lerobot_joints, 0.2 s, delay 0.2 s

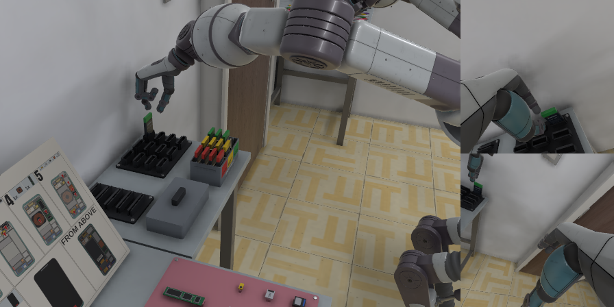R joints 140 36 -81 130 72 -98 91, 601 -5 240, 0 0 -100, 100 0 0, 119, tips 21 -14 152, 30 130 154, 6 130 155. L joints -19 135 39 87 74 -48 73, 924 410 133, 8 3 -100, -91 -40 -8, 5, tips 21 -40 153, 24 -77 155, 9 -54 92. Torso joints 286. Base. Camera 84 1313 738, 45 -72 -53, -83 -55 4
{"right_j1.pos": 139.7, "right_j2.pos": 36.1, "right_j3.pos": -81.1, "right_j4.pos": 129.5, "right_j5.pos": 72.4, "right_j6.pos": -97.9, "right_j7.pos": 90.8, "right_grip.pos": 100, "right_thumb_x.pos": 21.3, "right_thumb_y.pos": -13.5, "right_thumb_z.pos": 151.9, "right_index_x.pos": 30.0, "right_index_y.pos": 129.6, "right_index_z.pos": 153.6, "right_middle_x.pos": 5.7, "right_middle_y.pos": 130.3, "right_middle_z.pos": 154.5, "left_j1.pos": -18.8, "left_j2.pos": 134.9, "left_j3.pos": 39.4, "left_j4.pos": 87.4, "left_j5.pos": 74.1, "left_j6.pos": -48.2, "left_j7.pos": 73.2, "left_grip.pos": 4, "left_thumb_x.pos": 21.1, "left_thumb_y.pos": -39.9, "left_thumb_z.pos": 153.1, "left_index_x.pos": 23.6, "left_index_y.pos": -76.7, "left_index_z.pos": 155.0, "left_middle_x.pos": 8.9, "left_middle_y.pos": -54.4, "left_middle_z.pos": 92.5, "t1.pos": 286.4, "forward.pos": 0.0, "left.pos": 0.0, "turn_left.pos": 0.0}

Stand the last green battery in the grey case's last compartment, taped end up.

{"right_j1.pos": 139.7, "right_j2.pos": 36.2, "right_j3.pos": -81.0, "right_j4.pos": 129.6, "right_j5.pos": 72.4, "right_j6.pos": -97.8, "right_j7.pos": 90.8, "right_grip.pos": 100, "right_thumb_x.pos": 21.2, "right_thumb_y.pos": -13.5, "right_thumb_z.pos": 151.9, "right_index_x.pos": 30.0, "right_index_y.pos": 129.5, "right_index_z.pos": 153.6, "right_middle_x.pos": 5.7, "right_middle_y.pos": 130.2, "right_middle_z.pos": 154.5, "left_j1.pos": -22.5, "left_j2.pos": 137.7, "left_j3.pos": 40.0, "left_j4.pos": 82.4, "left_j5.pos": 74.3, "left_j6.pos": -45.8, "left_j7.pos": 73.3, "left_grip.pos": 4, "left_thumb_x.pos": 21.0, "left_thumb_y.pos": -40.0, "left_thumb_z.pos": 153.1, "left_index_x.pos": 23.6, "left_index_y.pos": -76.8, "left_index_z.pos": 155.0, "left_middle_x.pos": 8.9, "left_middle_y.pos": -54.4, "left_middle_z.pos": 92.6, "t1.pos": 286.4, "forward.pos": -0.1, "left.pos": 0.0, "turn_left.pos": 0.0}
